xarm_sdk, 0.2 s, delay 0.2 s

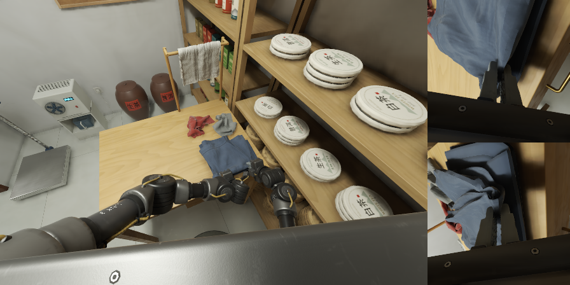R 503 -240 855, 68 20 -71, -68 -20 -71, 8. L 457 -85 853, 68 20 -71, -68 -20 -71, 7. Base. Head -6 54. Camera 123 -7 1628, 58 -6 -81, -10 -100 0
right.set_servo_cartesian([503.0, -240.1, 854.8, -135.0, 0.1, -73.5])
right.set_gripper_position(59)
left.set_servo_cartesian([457.1, -85.5, 853.1, -135.2, -0.3, -73.6])
left.set_gripper_position(50)
base.move(0.0, 0.0, 0.0)
head.move(-5.6, 54.4)

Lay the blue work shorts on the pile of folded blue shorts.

right.set_servo_cartesian([501.2, -241.5, 853.6, -135.0, 0.2, -73.7])
right.set_gripper_position(33)
left.set_servo_cartesian([455.5, -86.6, 853.0, -135.2, -0.3, -73.6])
left.set_gripper_position(40)
